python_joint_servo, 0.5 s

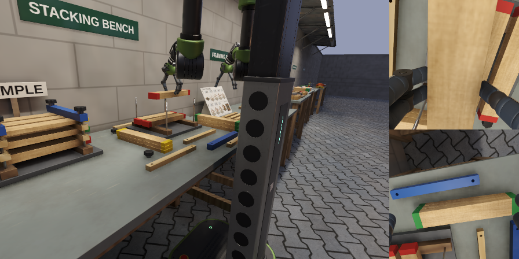R joints 60 -11 128 32 -91 133, 297 -478 262, 0 0 -100, -100 9 0, 126, tips 0 -75 146, 12 74 147, -12 74 147. L joints -48 7 105 -31 -86 -132, 430 -84 240, -1 0 -100, 100 9 -1, 49, tips 0 33 145, 12 -33 147, -12 -33 146. Torso joints 816. Base. Camera -322 788 354, 54 -80 -28, -82 -57 4
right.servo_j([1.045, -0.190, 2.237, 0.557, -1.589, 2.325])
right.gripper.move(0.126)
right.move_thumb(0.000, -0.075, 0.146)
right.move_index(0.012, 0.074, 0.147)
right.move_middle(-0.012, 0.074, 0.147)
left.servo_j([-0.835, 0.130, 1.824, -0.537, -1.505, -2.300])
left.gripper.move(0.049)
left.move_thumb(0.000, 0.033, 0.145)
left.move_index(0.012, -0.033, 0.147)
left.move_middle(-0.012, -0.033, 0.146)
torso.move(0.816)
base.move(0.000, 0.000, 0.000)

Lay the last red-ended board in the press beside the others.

left.servo_j([-0.882, 0.128, 1.474, -0.551, -1.159, -2.175])
left.gripper.move(0.034)
left.move_thumb(0.000, 0.011, 0.139)
left.move_index(0.012, -0.015, 0.143)
left.move_middle(-0.012, -0.015, 0.142)
